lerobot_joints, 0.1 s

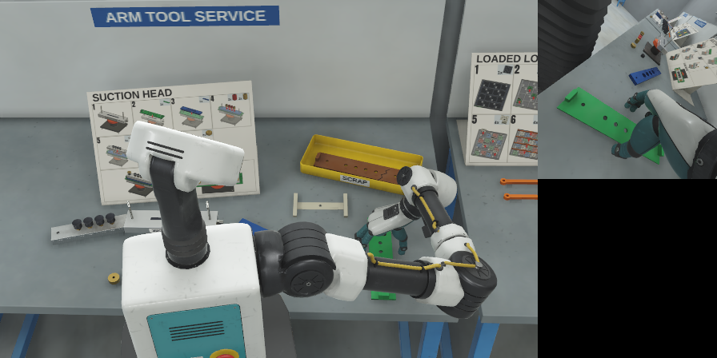R joints -5 63 96 99 -78 -79, 339 -423 33, 0 1 -100, 19 98 1, 75, tips 15 2 124, 24 91 126, 7 91 126, -10 40 66, -22 39 59. Torso joints 404. Base. Camera -733 -81 1379, 71 -6 -70, -13 -99 -5
{"j1.pos": -4.9, "j2.pos": 63.3, "j3.pos": 95.8, "j4.pos": 99.4, "j5.pos": -78.2, "j6.pos": -78.6, "grip.pos": 78, "thumb_x.pos": 14.8, "thumb_y.pos": 1.5, "thumb_z.pos": 124.4, "index_x.pos": 23.7, "index_y.pos": 91.1, "index_z.pos": 125.7, "middle_x.pos": 6.8, "middle_y.pos": 91.1, "middle_z.pos": 125.7, "ring_x.pos": -9.9, "ring_y.pos": 40.1, "ring_z.pos": 65.9, "little_x.pos": -21.6, "little_y.pos": 39.5, "little_z.pos": 59.2, "t1.pos": 403.9, "forward.pos": 0.0, "left.pos": 0.0, "turn_left.pos": 0.0}

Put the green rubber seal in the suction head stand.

{"j1.pos": -4.5, "j2.pos": 63.0, "j3.pos": 95.5, "j4.pos": 99.1, "j5.pos": -78.6, "j6.pos": -78.6, "grip.pos": 78, "thumb_x.pos": 14.8, "thumb_y.pos": 1.5, "thumb_z.pos": 124.4, "index_x.pos": 23.7, "index_y.pos": 91.3, "index_z.pos": 125.7, "middle_x.pos": 6.8, "middle_y.pos": 91.3, "middle_z.pos": 125.8, "ring_x.pos": -10.0, "ring_y.pos": 40.0, "ring_z.pos": 65.5, "little_x.pos": -21.4, "little_y.pos": 39.5, "little_z.pos": 59.3, "t1.pos": 403.9, "forward.pos": -0.1, "left.pos": -0.2, "turn_left.pos": 0.0}
